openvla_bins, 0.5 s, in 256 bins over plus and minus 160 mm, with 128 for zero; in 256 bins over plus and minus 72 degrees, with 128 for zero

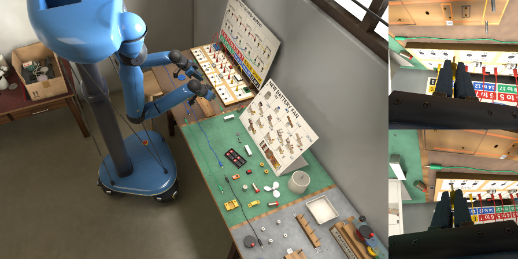R 104 -190 1675, 46 11 88, -69 -57 43, 10. L 37 -311 1768, 64 41 66, -12 -79 60, 10. Base. Camera 1339, 0 -61 -80

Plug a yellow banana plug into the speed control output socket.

189 108 153 128 128 128 1 153 154 122 128 128 128 1 128 128 128
